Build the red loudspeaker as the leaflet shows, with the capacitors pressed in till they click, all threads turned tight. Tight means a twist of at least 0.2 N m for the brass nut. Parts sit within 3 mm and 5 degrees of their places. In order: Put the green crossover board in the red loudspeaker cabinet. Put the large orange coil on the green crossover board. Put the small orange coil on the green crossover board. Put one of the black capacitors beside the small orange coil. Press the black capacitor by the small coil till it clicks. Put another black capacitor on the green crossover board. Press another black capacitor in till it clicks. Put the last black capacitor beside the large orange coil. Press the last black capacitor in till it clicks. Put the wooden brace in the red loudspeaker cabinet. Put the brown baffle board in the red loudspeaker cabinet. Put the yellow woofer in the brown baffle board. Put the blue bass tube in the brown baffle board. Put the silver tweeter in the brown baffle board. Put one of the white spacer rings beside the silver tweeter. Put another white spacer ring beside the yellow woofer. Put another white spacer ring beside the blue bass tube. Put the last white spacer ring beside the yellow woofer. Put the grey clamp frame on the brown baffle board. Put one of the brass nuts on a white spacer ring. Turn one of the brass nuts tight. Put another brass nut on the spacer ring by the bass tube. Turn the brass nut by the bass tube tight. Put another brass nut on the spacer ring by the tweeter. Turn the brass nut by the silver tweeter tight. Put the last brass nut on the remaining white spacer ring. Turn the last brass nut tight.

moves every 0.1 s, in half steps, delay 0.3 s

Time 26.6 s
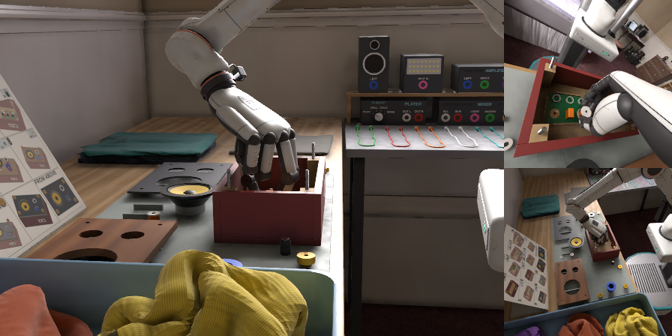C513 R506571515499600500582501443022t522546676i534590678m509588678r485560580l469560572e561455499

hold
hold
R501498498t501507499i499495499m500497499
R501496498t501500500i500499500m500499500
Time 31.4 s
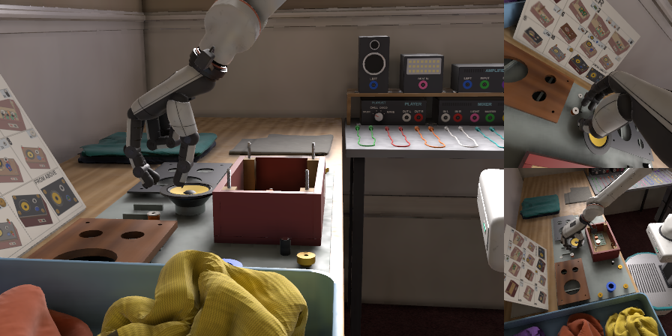C513 R462559507500600502403500523032t522540677i534593679m509593678r486557594l470556585e580438486

R491506498499474502500
R490506497496474502500
R493504500496482502500
R497500500499494502500
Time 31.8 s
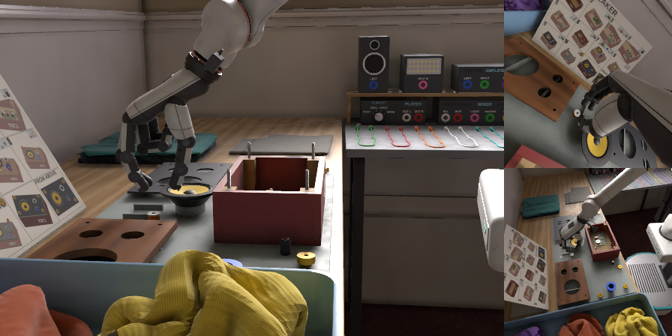C513 R460561507500600502400500502032t522540677i534593679m509593678r486557594l470556585e577440489

hold
hold
R500504500500492500500
R496506499500486500500
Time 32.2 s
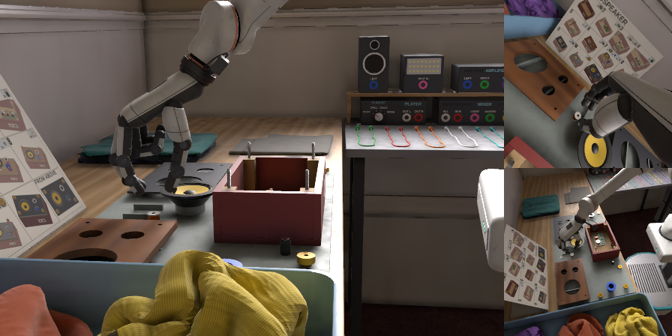C513 R458562507499600501400500494032t522540677i534593679m509593678r486557594l470556585e575441490

hold
R500500500
R503498500499500502500
hold
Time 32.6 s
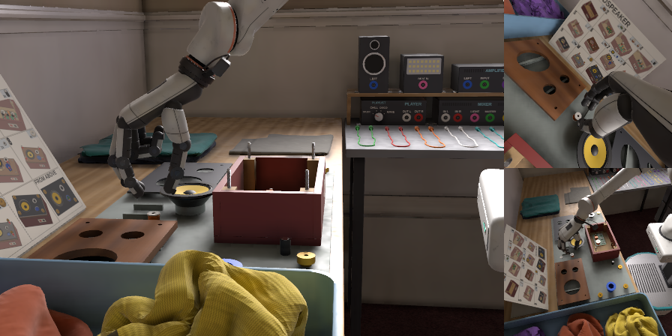C513 R458563507500600501401500488032t522540677i534593679m509593678r486557594l470556585e574442491

hold
R502524501t500502500i500497500m500497500
R502548501t500504499i499496499m500498499l500500499
R503556502t500502500i500498500m500498500l501500500
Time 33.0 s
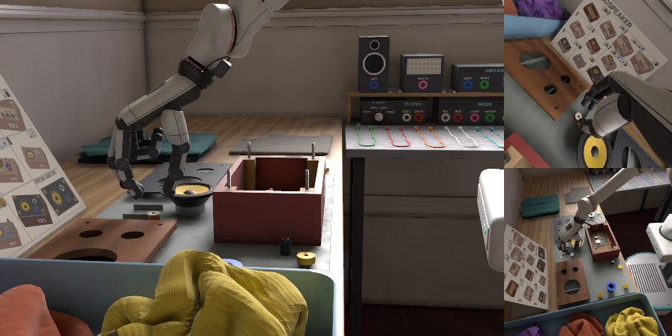C513 R458563506499600501401499487032t522540677i534593679m509593678r486557594l470556585e574442491

R502544501
R503526500
R503506500
hold
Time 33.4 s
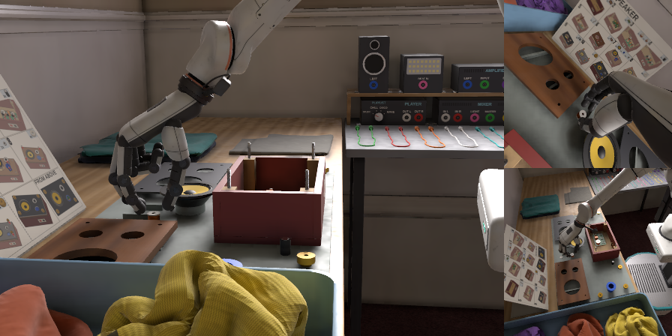C513 R458574507499600501401500487027t522542677i534591678m509591678r486557594l470556585e569446493

hold
Rt500503500i500495500m500497500
Rt500505500i500493500m500495500
Ri500493499m500495500
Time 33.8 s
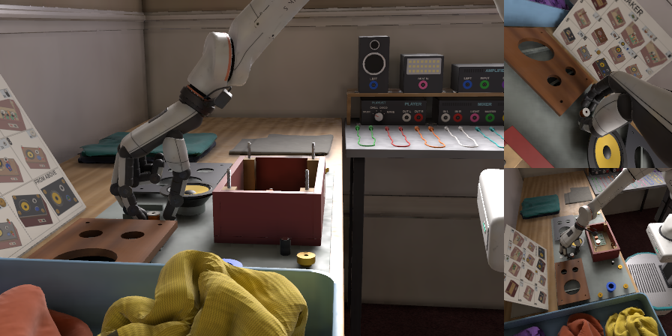C513 R458575507499600501401499487027t522542677i534591679m509591678r486557594l470556585e569447493

Rt499505500i500493499m500495500
Rt499505500i499494500m500495500
Rt500500499i499500500m500495500
Rt501505498i499499499m500499499
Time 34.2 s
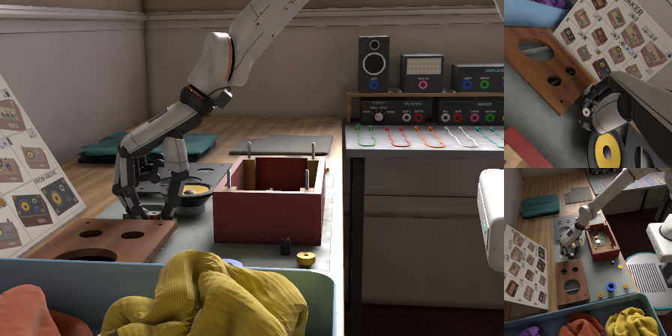C513 R458575507499600501401499487016t522547677i534583678m509586678r486557594l470556585e569447493

Rt502511497i499497498m500497498r500501497l500500497
R502494501t501513497i499495499r500500496l501500496
R503472502500504500500t501511497i499495498m500496498r500500496
R508450503500510500500i499493498m499495498r500500496l501501496
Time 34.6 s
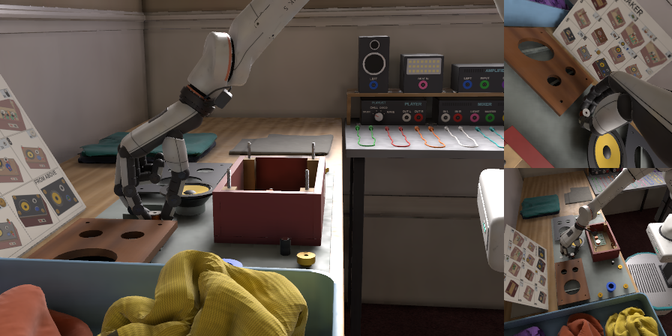C513 R458575507499600501401499487013t521549676i534583678m509584678r486557592l470556583e569447493

R514444505500518500500m499494497r500500496
R518452509498526499500t502512497i499493498r500501496l500501497
R518462509498528499500t502513496i498492497m500494497r500501496l500501497
R517472507501526498500r500501496l500501497
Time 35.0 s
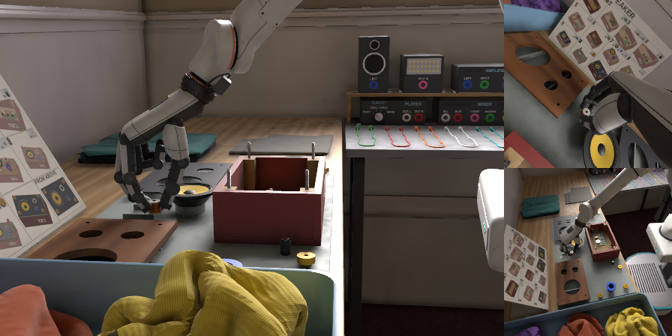C513 R459567507499600501400499495012t521550676i534582678m508583678r486557588l470557579e574442491

R515478506501524498500t502513496m500495498r500501496l500501497
R514482508501522498500r500501496l500501497
R516484509501522498500
R517484507501522498500r499502498l500501498
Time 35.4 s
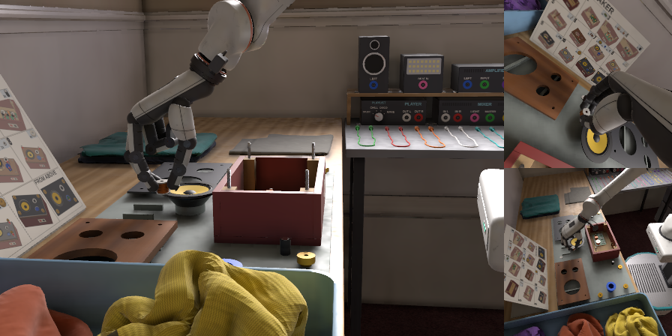C513 R462560509499600500401499515011t521550676i534582678m508583677r486558583l469558575e580438488

R517484507501524498500
R517484507503528500500
R520484510503532500500
R523484512501536498500
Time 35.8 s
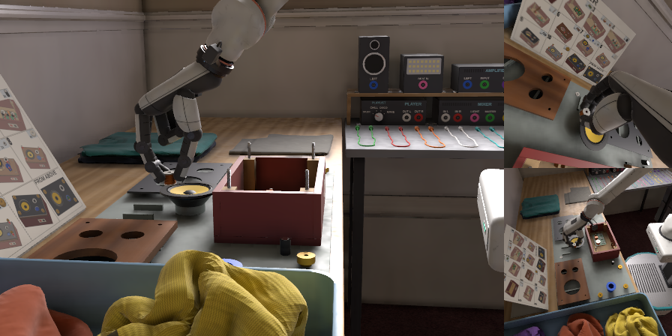C513 R466557511500600499405500532011t521550676i534582678m508583677r486560580l469559572e584436486

R526482515501546498500
R533482517501554498500
R534480518501558498500
R536482519501558498500
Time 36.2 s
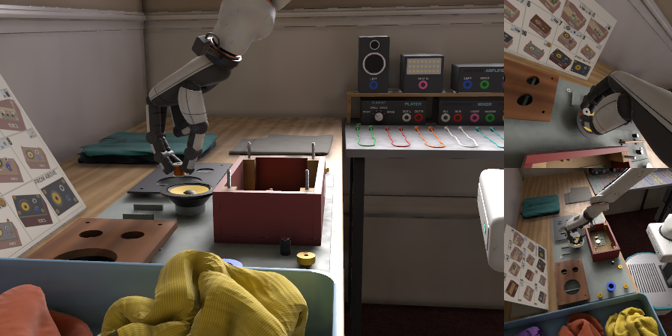C513 R470554513500600500418500558011t521550676i534582678m508583677r486560580l469559572e587434483

R537486517501558498500
R535488516502558497500
R535490516501558496500
R536492515500558497500
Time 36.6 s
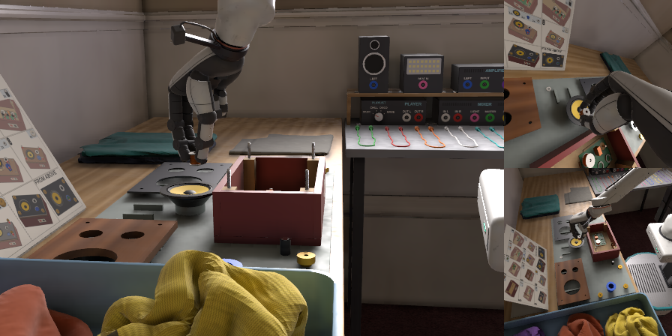C513 R478550517498600499451500587011t521550676i534582678m508583677r486560580l469559572e588433481

R537492517500558497500
R537492517500558497500
R537494517500558497500
R538496516500558497500
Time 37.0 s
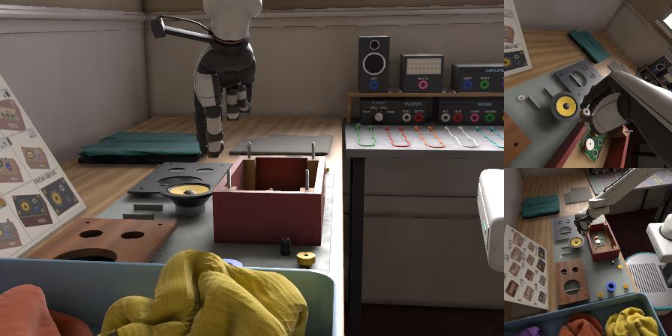C513 R485548521498600500493500600011t521550676i534582678m508583677r486560580l469559572e585435480

R538498516498560496500
R536500515498560496500
R536504515498558496500
R536506515498558499500
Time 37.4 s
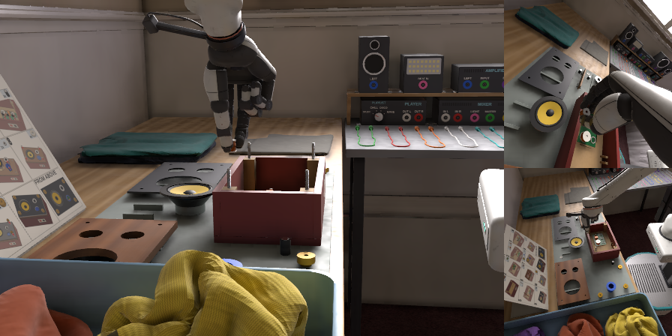C513 R492547525498600500537500593011t521550676i534582678m508583677r486560580l469559572e579438482

R535510516498558499500
R535516516498558499500
R535524516497556498500
R534528515498552499500t503513496i498491497r500501499
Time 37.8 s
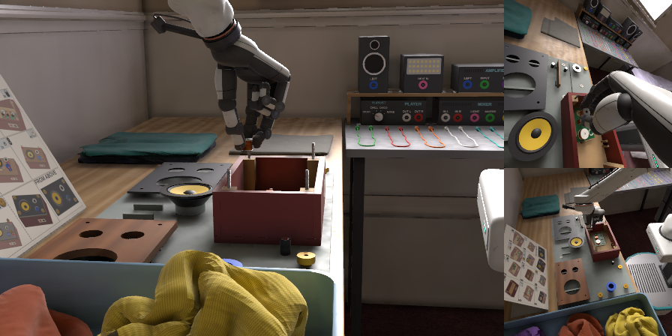C513 R500548529498600501573501568011t521550676i534582678m508583677r486560580l469559572e574442486

R529540511498546499500
R526552509498538499500
R517556507498526499500
R509550504500514500500
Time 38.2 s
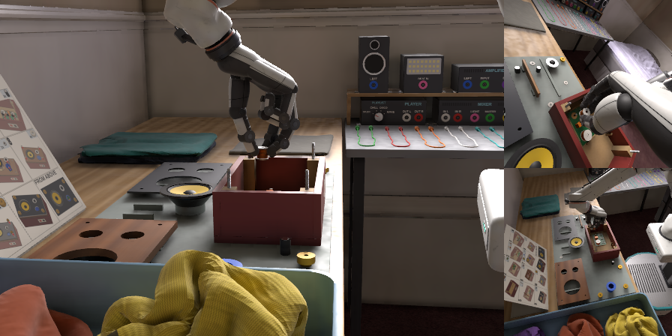C513 R507557532499600500595501531011t521550676i534582678m508583677r486561579l469559572e569446491

R506532502500506500500
hold
hold
hold
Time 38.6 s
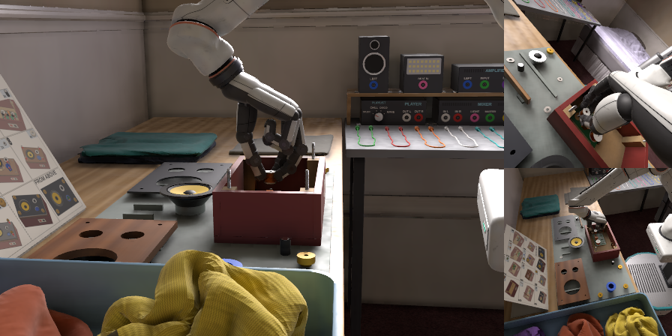C513 R509566533500600500598500521011t521550676i534582678m508583677r486561579l469559572e564451495

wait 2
R502500501
R500502500
R501504498
R501506498
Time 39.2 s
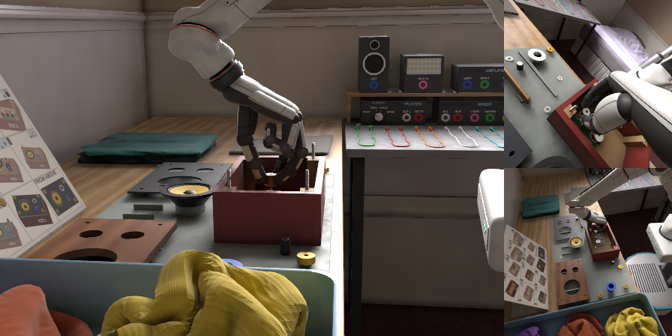C513 R509566533499600500598501522011t521550676i534582678m508583677r486561579l469559572e564451495

hold
R500504500
R502504501
R503504500
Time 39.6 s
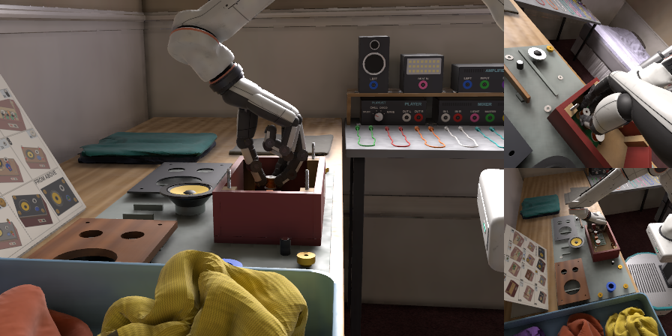C513 R509567533499600500598501522011t521550676i534582678m508583677r486561579l469559572e564451495

R501496498
hold
hold
R502498501
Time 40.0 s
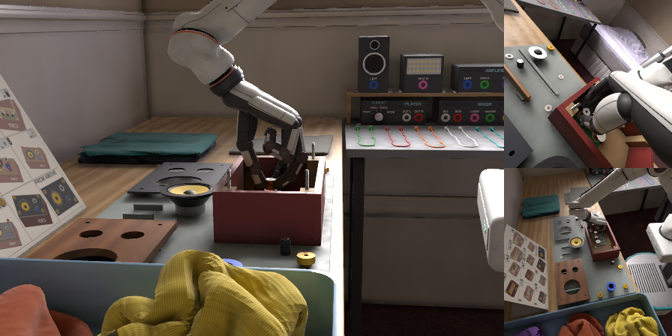C513 R509568533499600500598501522011t521550676i534582678m508583677r486561579l469559572e564451495

hold
hold
hold
R503496500
